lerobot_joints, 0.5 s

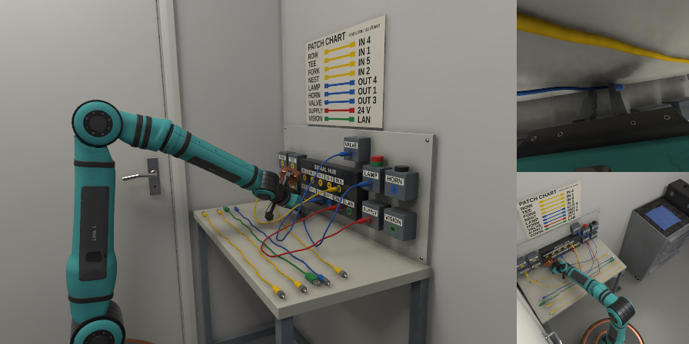R joints 2 1 119 61 14 -69, 797 24 18, 79 18 -58, -22 97 0, 22. Camera 63 -1054 406, 45 88 -18, 89 -46 -3
{"j1.pos": 1.7, "j2.pos": 1.3, "j3.pos": 118.5, "j4.pos": 61.5, "j5.pos": 13.6, "j6.pos": -69.3, "grip.pos": 20}

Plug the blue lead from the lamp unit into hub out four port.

{"j1.pos": 1.7, "j2.pos": 1.3, "j3.pos": 118.6, "j4.pos": 62.0, "j5.pos": 13.5, "j6.pos": -69.7, "grip.pos": 0}
